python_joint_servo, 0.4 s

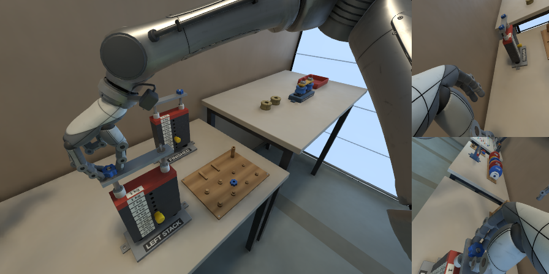R joints 122 40 -87 115 132 -38 -17, 433 137 303, 1 -1 -100, -25 97 -1, 19, tips 15 29 134, 25 65 135, 6 64 135, -11 44 63. L joints 100 106 -76 119 110 -64 12, 536 418 372, -1 0 -100, -91 42 1, 62, tips 12 -12 134, 26 -90 135, 7 -90 135, -11 -43 71. Torso joints 618. Base. Head -11 36. Camera 142 -14 572, 79 -15 -59, -19 -98 0
right.servo_j([2.122, 0.703, -1.518, 2.016, 2.297, -0.668, -0.294])
right.gripper.move(0.019)
right.move_thumb(0.015, 0.029, 0.134)
right.move_index(0.025, 0.065, 0.135)
right.move_middle(0.006, 0.064, 0.135)
right.move_ring(-0.011, 0.044, 0.063)
left.servo_j([1.737, 1.852, -1.324, 2.079, 1.913, -1.126, 0.218])
left.gripper.move(0.062)
left.move_thumb(0.012, -0.012, 0.134)
left.move_index(0.026, -0.090, 0.135)
left.move_middle(0.007, -0.090, 0.135)
left.move_ring(-0.011, -0.043, 0.071)
torso.move(0.618)
base.move(0.000, 0.000, 0.000)
head.move(-0.191, 0.626)

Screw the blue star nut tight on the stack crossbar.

right.servo_j([2.710, 0.546, -2.121, 2.220, 2.143, -0.058, 0.529])
right.gripper.move(0.005)
right.move_thumb(0.016, 0.048, 0.129)
right.move_index(0.023, 0.054, 0.132)
right.move_middle(0.006, 0.056, 0.131)
right.move_ring(-0.011, 0.047, 0.061)
left.servo_j([1.737, 1.854, -1.324, 2.081, 1.913, -1.125, 0.217])
left.gripper.move(0.061)
left.move_middle(0.007, -0.091, 0.135)
